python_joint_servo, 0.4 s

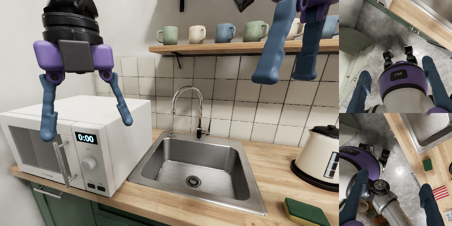R joints 12 135 40 104 -26 115 -138, 228 -300 1367, 0 0 -100, 0 -100 0, 100. L joints 141 3 -100 76 -39 97 -109, 375 -35 1284, 0 0 -100, 0 -100 0, 100. Torso joints 245. Camera 122 -45 1378, 83 -45 -32, -48 -88 0
right.servo_j([0.218, 2.362, 0.694, 1.807, -0.446, 2.010, -2.407])
right.gripper.move(0.100)
left.servo_j([2.463, 0.059, -1.749, 1.321, -0.682, 1.698, -1.903])
left.gripper.move(0.100)
torso.move(0.245)

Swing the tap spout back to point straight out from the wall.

right.servo_j([0.216, 2.367, 0.697, 1.797, -0.443, 2.016, -2.408])
left.servo_j([2.466, 0.057, -1.748, 1.312, -0.679, 1.705, -1.907])
torso.move(0.214)
